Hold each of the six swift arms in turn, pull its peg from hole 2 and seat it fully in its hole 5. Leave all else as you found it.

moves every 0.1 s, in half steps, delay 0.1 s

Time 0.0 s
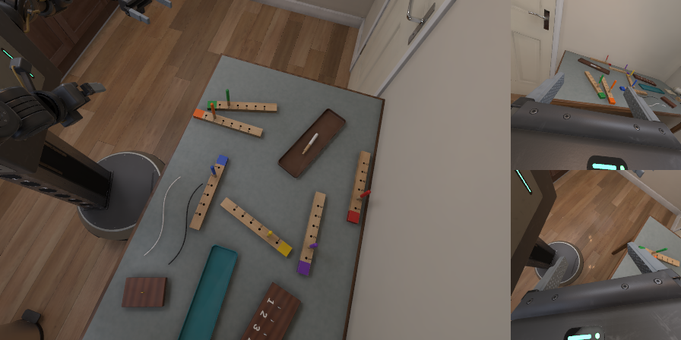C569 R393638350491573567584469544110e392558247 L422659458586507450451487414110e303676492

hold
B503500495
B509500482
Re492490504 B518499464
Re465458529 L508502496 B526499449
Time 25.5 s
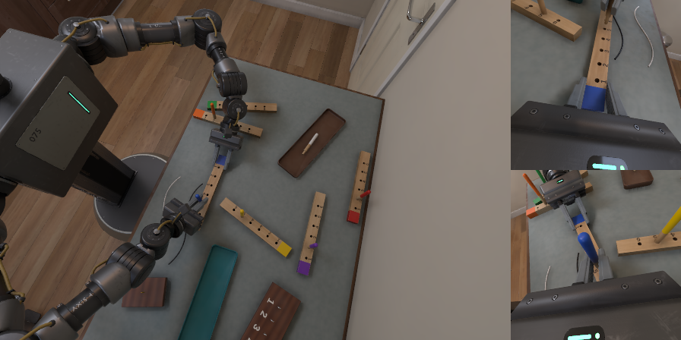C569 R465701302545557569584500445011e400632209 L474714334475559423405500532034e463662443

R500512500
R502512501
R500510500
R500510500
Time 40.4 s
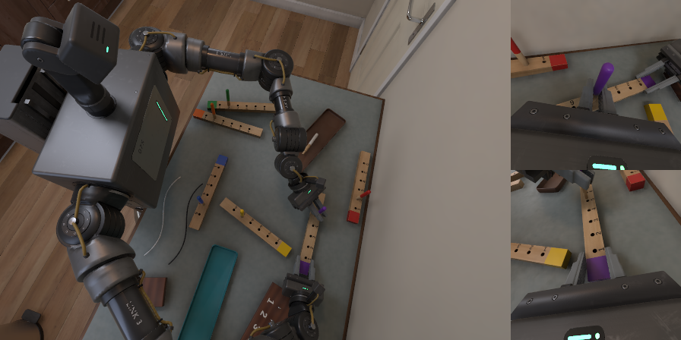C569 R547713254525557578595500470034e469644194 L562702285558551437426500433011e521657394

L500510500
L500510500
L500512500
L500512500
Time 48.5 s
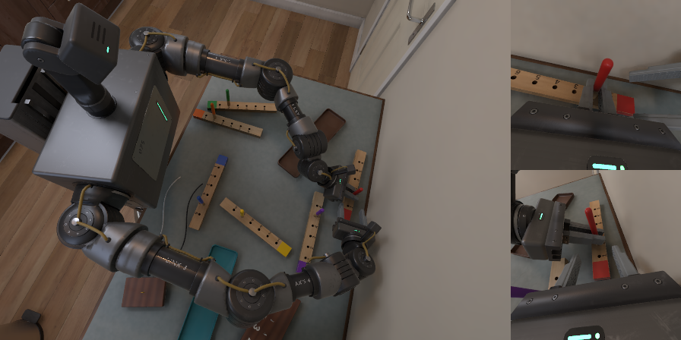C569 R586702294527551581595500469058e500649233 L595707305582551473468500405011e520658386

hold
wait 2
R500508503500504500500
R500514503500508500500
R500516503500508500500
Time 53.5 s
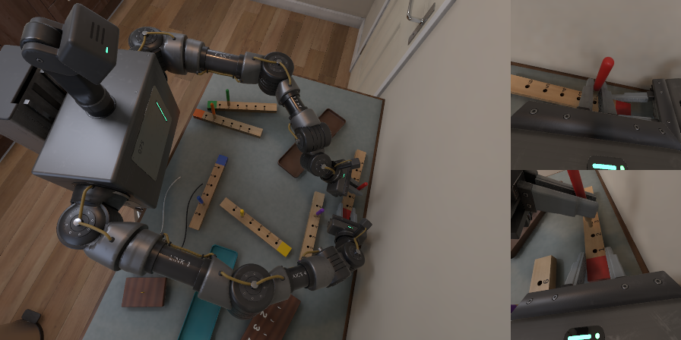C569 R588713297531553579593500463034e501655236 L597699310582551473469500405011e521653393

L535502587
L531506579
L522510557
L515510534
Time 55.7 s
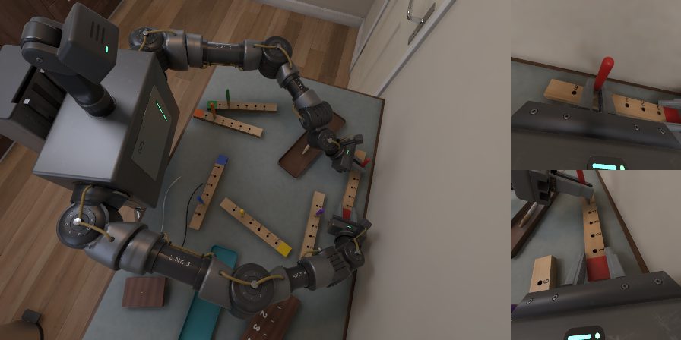C569 R587713297531553579593500463034e501656236 L605706330582551473469500405011e521657407

L500520500
L500522500
L500526500
L500522500
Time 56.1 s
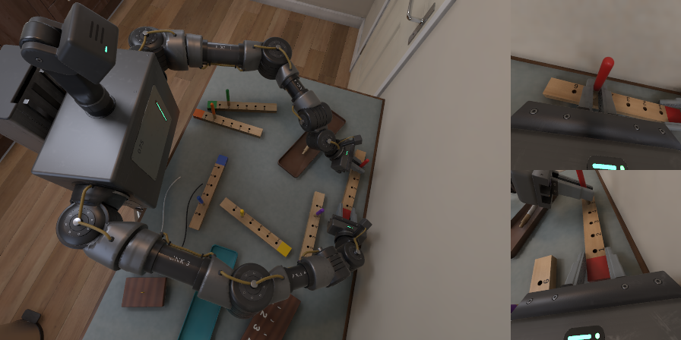C569 R587713297531553579593500463034e501656236 L604707330582550473469500405011e521658407

L500520500
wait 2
R500510500 L500512500
R500514500499500502500 L500504500
L500500500
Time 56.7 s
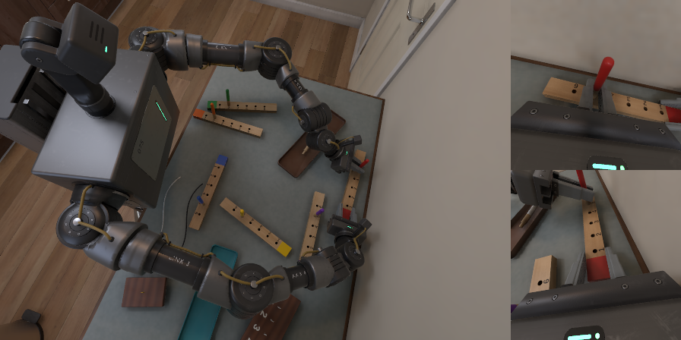C569 R587713297531553579593500463034e501656236 L604707330582550473469500405011e521657407

L500498500
hold
hold
R501506498 L501504498
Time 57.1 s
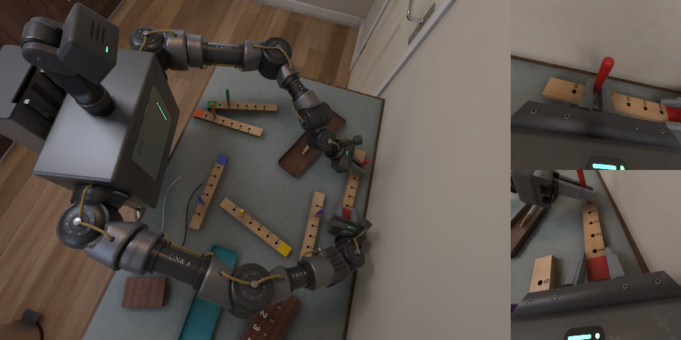C569 R587713297531553579593500464034e501656236 L604707330581551473468500405011e521657407

R501500498497502500521 L501510498500500500530
R500498500 L500512500
hold
hold
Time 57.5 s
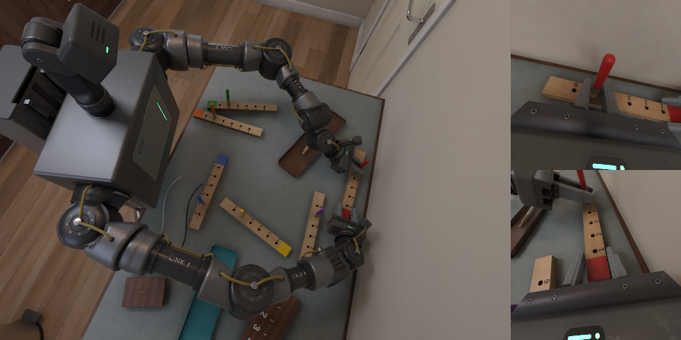C569 R587713297531554578593500463053e501655235 L604709330581551473468500405033e521658407

hold
hold
R498496499 L497498500
R493478492 L482490507
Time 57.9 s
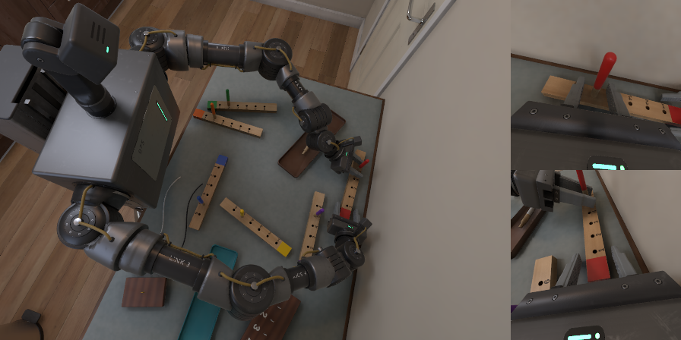C569 R587713297531554578593499463055e501655235 L604709330581551473468500405041e521658407

R483456482500498500485 L463480512500502500500e499480532
R461438475499496502500 L445466516500506500500
R439432474499494502500 L434456510500512503517
R426432471497490500500 L432446504502520504500
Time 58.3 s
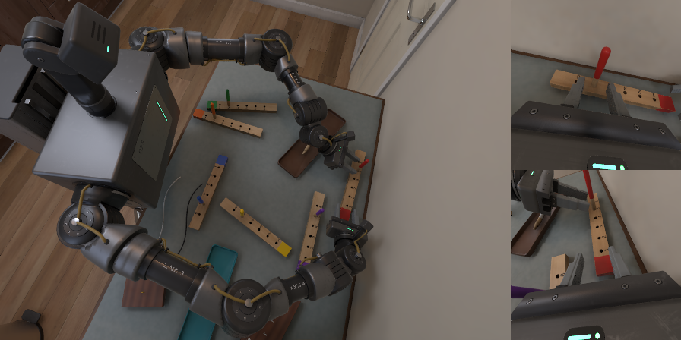C569 R580701292529555578594500465040e496645224 L594702333580552469464500407043e520653416

R426436469497488500500 L432440496502526504500
R449432458499486502500 L433434492504530505500
R479426451499486502500 L436432489504530505500
R522430451497486500500 L438434488504528505500
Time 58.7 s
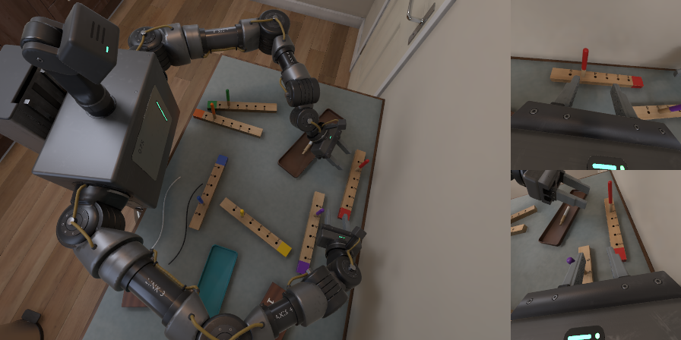C569 R569687284523556580596499473040e488634214 L580689332571554455447501415058e518644425

R553444457496488502500 L441440488504526505500
R562464474498490503500 L455452486502520504500
R555480487499494502500 L471470485500514503500
R534494495 L484486488500508503500
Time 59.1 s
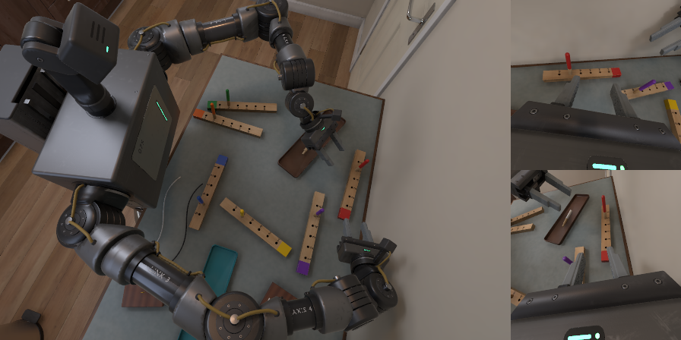C569 R580678278516557580598500480040e496631227 L570679329563557447435500424058e517637428

hold
R500500500
hold
hold
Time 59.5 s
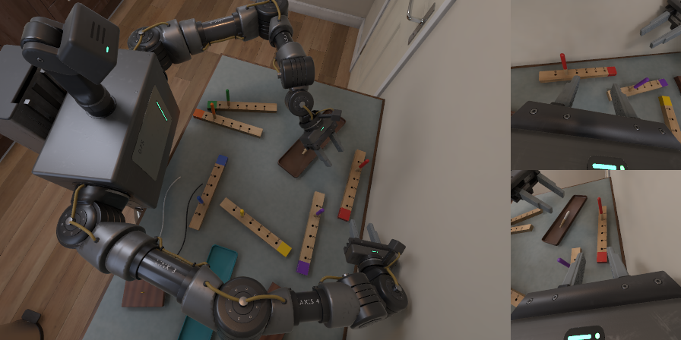C569 R581678277516557580598500480040e497631229 L569678329562557446434500425058e517636428

hold
hold
R500502500
hold
hold
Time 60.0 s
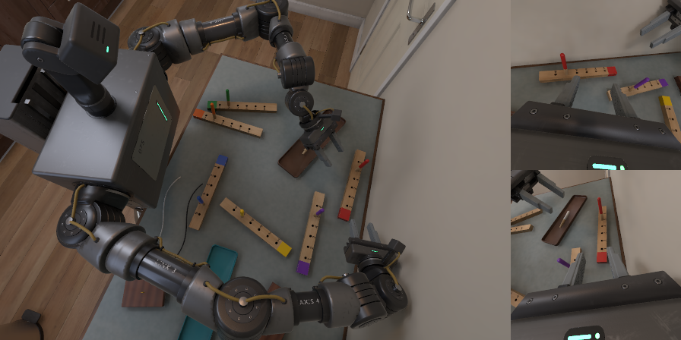C569 R582678277516557580598500480040e498631229 L570678329561557446434500425058e517637428

hold
B499500503
B494500511
R499498502 B486500524
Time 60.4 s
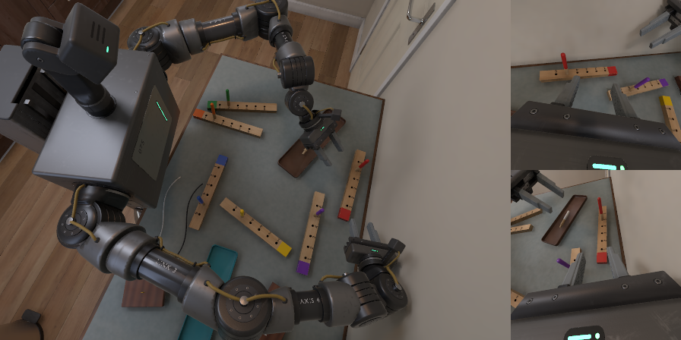C569 R582679280515557581598500481040e498631231 L569679331562558447435500424058e515637430

R496496505 L496496505 B478499536
R494494508 B472499548
L495496506 B466498556
R499498502 B461498564
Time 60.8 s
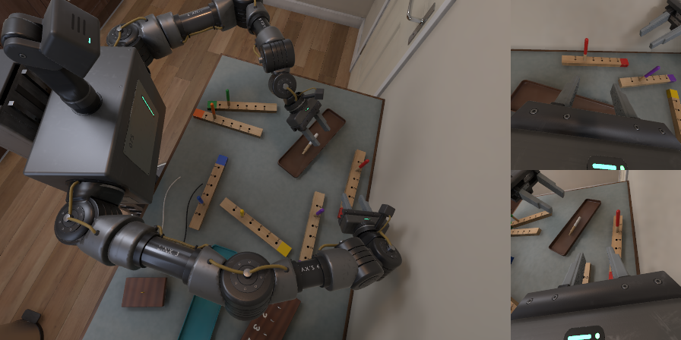C569 R576678306504557582600500495040e500631245 L557678354569557456446500416058e490636445

B458497571
R499496502 B456497574
L498498503 B454497576
B455497575
